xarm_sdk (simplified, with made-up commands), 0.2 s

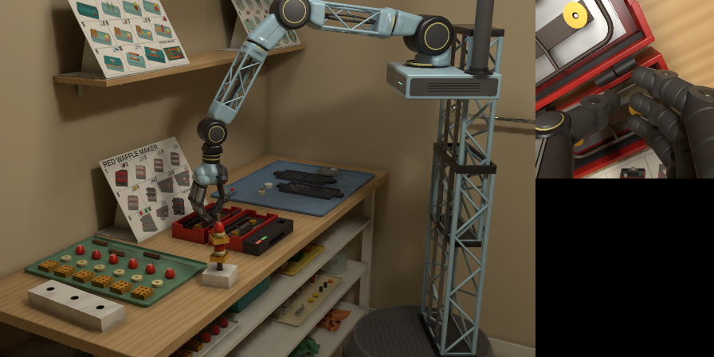R 810 225 94, 6 3 -100, 88 47 6, 9, tips 0 -17 176, 30 15 178, 0 15 178, -30 15 178. Camera 612 2224 825, 0 -96 -29, -100 0 0
arm.set_servo_cartesian([810.1, 225.4, 93.7, 176.4, 0.2, 118.3])
arm.set_gripper_position(51)
arm.move_thumb(0.0, -17.1, 175.7)
arm.move_index(30.3, 15.2, 178.4)
arm.move_middle(0.0, 15.4, 178.1)
arm.move_ring(-30.3, 15.2, 177.9)

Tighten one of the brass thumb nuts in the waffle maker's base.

arm.set_servo_cartesian([799.9, 230.8, 93.5, 176.8, -0.1, 142.8])
arm.set_gripper_position(49)
arm.move_thumb(0.0, -16.9, 175.9)
arm.move_index(30.3, 15.0, 178.6)
arm.move_middle(0.0, 15.3, 178.2)
arm.move_ring(-30.3, 15.2, 178.0)
